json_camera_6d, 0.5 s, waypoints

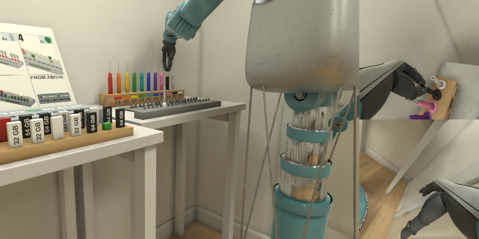R 524 182 1166, -3 98 20, -61 -17 78, 96, tips 15 -12 123, 21 106 124, 4 106 125. L -51 -239 1289, -3 98 22, 36 21 -91, 4, tips 15 -38 124, 24 -56 125, 6 -58 126. Base. Camera 962, 2 -98 -19
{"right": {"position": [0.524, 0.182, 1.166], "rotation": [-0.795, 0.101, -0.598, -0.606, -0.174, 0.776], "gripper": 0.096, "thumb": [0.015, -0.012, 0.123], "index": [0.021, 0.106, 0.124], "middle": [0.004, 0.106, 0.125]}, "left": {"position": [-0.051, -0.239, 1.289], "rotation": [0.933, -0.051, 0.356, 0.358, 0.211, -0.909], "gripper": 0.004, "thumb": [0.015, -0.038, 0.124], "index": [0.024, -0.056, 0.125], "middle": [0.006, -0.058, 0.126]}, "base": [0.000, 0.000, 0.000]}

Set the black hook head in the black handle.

{"right": {"position": [0.524, 0.182, 1.166], "rotation": [-0.795, 0.101, -0.598, -0.606, -0.174, 0.776], "gripper": 0.096, "thumb": [0.015, -0.012, 0.123], "index": [0.021, 0.106, 0.124], "middle": [0.004, 0.106, 0.125]}, "left": {"position": [-0.054, -0.235, 1.290], "rotation": [0.933, -0.052, 0.356, 0.358, 0.213, -0.909], "gripper": 0.000, "thumb": [0.015, -0.045, 0.121], "index": [0.023, -0.054, 0.124], "middle": [0.007, -0.052, 0.123]}, "base": [0.000, 0.000, 0.000]}
